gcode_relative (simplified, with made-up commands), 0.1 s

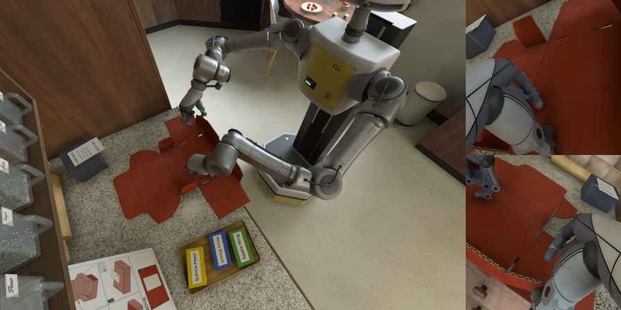R 651 -185 945, 0 17 -98, 99 10 2, 25, tips 15 22 122, 17 79 123, 7 47 81, -11 44 71. L 739 22 906, -3 -3 -100, -55 83 -1, 15, tips 16 -29 120, 18 -73 120, 7 -47 79, -11 -43 70. Base. Camera 845 403 1647, -29 -44 -85, -83 55 0

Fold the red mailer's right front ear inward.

T1 G91 G1 X12.5 Y10.1 Z1.3 A-0.1 B-0.5 C3.8 S24.0
T2 G91 G1 X0.0 Y0.0 Z0.0 A0.0 B0.0 C0.0 S22.7
